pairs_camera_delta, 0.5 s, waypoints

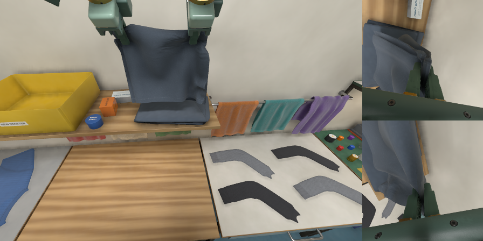R 33 -229 389, -4 14 99, -5 -99 14, 7. L -153 -226 386, -3 15 99, -4 -99 14, 9. Base. Head 0 42. Camera 832, 0 -74 -67

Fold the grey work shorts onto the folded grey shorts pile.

R: position x=+2 y=-42 z=+44 rotation rx=+8.2 ry=+0.2 rz=+1.1 grip=-3 | L: position x=+4 y=-43 z=+46 rotation rx=+8.4 ry=+0.4 rz=+1.1 grip=-3 | base forward=+0 left=+0 turn_left=+0.0
